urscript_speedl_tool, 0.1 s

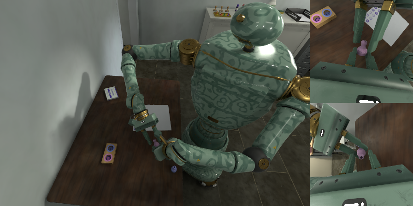R 16 687 390, 45 65 -62, -85 53 -7, 40. L 32 707 368, -35 79 51, 82 0 57, 26. Base. Camera 816, 2 73 68, 100 -3 0

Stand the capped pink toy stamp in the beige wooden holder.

speedl(in_tool([0.002, 0.000, 0.010, 0.00, 0.00, 0.00]), a=5) # right
rq_move(162) # right
speedl(in_tool([0.000, 0.000, 0.000, 0.00, 0.00, 0.00]), a=5) # left
rq_move(255) # left
set_base([0.000, 0.000, 0.00])
